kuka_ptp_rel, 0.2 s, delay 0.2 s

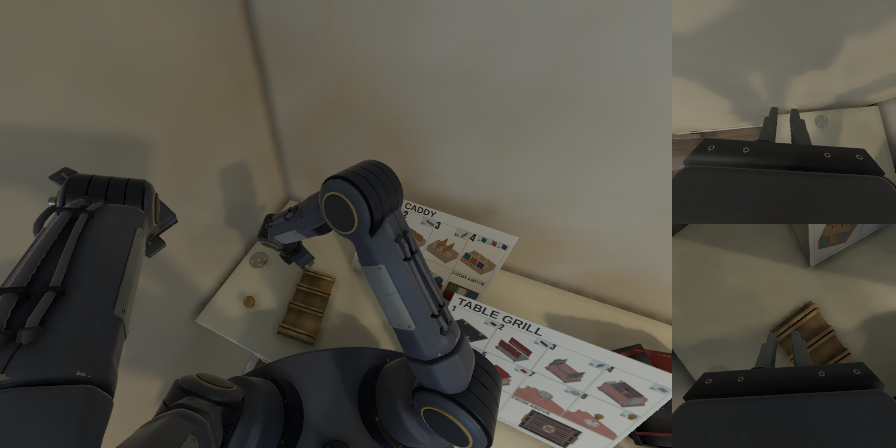R joints -43 61 -6 89 -38 53 -57, 455 40 120, 18 -28 -94, -83 -56 1, 21. L joints 63 -37 50 119 -16 49 -137, 348 329 417, 39 48 -79, 77 -64 0, 17. Torso joints 581. Base. Camera 48 -8 790, 63 -7 -77, -11 -99 0

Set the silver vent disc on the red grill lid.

R: PTP_REL {A1 -0.29, A2 7.12, A3 2.01, A4 -11.07, A5 -0.72, A6 3.04, A7 -5.71}
